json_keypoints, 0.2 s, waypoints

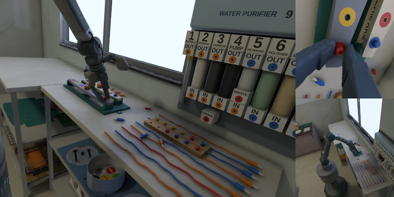R 527 272 907, 36 11 -93, 89 26 38, 19. Base. Camera 292 -493 1197, 50 80 -33, 87 -48 15
{"arm": {"points": [483.7, 259.4, 1018.2, 509.8, 267.1, 899.7, 544.5, 277.4, 914.4]}, "base": [0.0, 0.0, 0.000]}

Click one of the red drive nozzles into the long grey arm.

{"arm": {"points": [483.2, 259.1, 1017.9, 505.3, 265.4, 897.7, 547.6, 278.1, 915.6]}, "base": [-0.1, 0.0, 0.000]}
